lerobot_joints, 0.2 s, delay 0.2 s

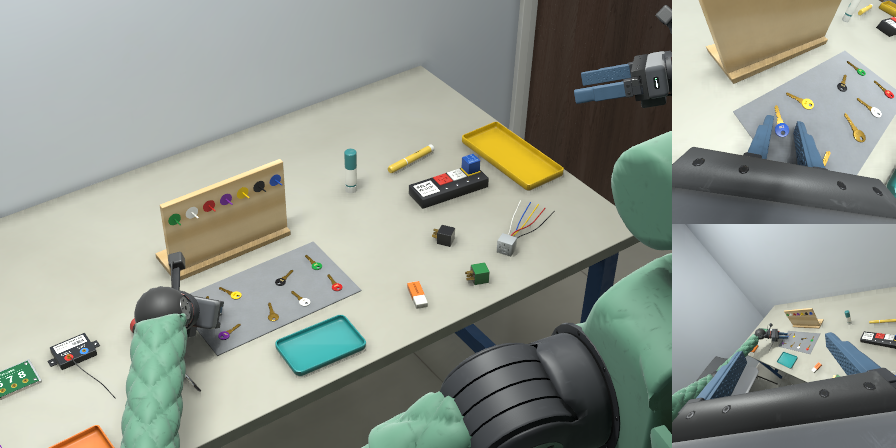R joints 41 38 -6 141 -102 76 30, 579 -147 1263, 51 81 -29, 75 -58 -31, 110. L joints 14 54 -15 103 74 -51 157, 797 442 818, 62 -47 -63, -60 -80 0, 30. Torso joints 657. Camera -673 714 2188, 73 -26 -63, -35 -94 -2
{"right_j1.pos": 40.6, "right_j2.pos": 37.6, "right_j3.pos": -6.2, "right_j4.pos": 141.0, "right_j5.pos": -101.8, "right_j6.pos": 76.3, "right_j7.pos": 30.1, "right_grip.pos": 100, "left_j1.pos": 13.8, "left_j2.pos": 53.7, "left_j3.pos": -14.8, "left_j4.pos": 102.9, "left_j5.pos": 73.6, "left_j6.pos": -50.6, "left_j7.pos": 157.1, "left_grip.pos": 27, "t1.pos": 656.6}

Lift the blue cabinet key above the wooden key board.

{"right_j1.pos": 40.6, "right_j2.pos": 37.6, "right_j3.pos": -6.2, "right_j4.pos": 141.0, "right_j5.pos": -101.8, "right_j6.pos": 76.3, "right_j7.pos": 30.1, "right_grip.pos": 100, "left_j1.pos": 13.8, "left_j2.pos": 53.7, "left_j3.pos": -14.8, "left_j4.pos": 103.0, "left_j5.pos": 73.1, "left_j6.pos": -50.6, "left_j7.pos": 157.9, "left_grip.pos": 0, "t1.pos": 656.5}
